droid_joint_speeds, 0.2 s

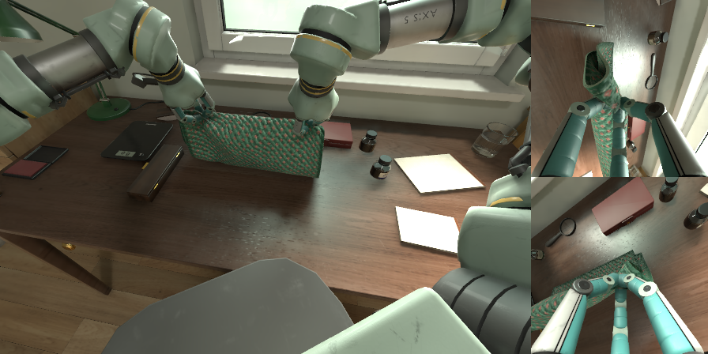R joints 134 49 -123 125 -128 100 42, 485 -303 957, 44 -28 -85, -89 -3 -45, 0, tips 0 -8 146, 2 1 147, -11 9 146. L joints 100 7 -83 75 -128 90 41, 633 -78 956, 44 -28 -85, 89 2 45, 3, tips 0 6 146, 9 -8 146, -9 -6 147. Torso joints 213. Base. Head -23 46. Camera 100 -33 1250, 64 -27 -72, -39 -92 0

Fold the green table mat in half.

[-0.35, -0.01, 0.15, 0.30, 0.15, -0.06, 0.38, 0.73, 0.000, 0.000, 0.000, 0.000, 0.000, 0.000, 0.000, 0.000, 0.000, -0.10, 0.17, -0.18, 0.42, 0.07, 0.22, 0.09, 0.75, 0.000, 0.000, 0.000, 0.000, 0.000, 0.000, 0.000, 0.000, 0.000, 0.000, 0.000, 0.000, 0.00, 0.00, 0.00]
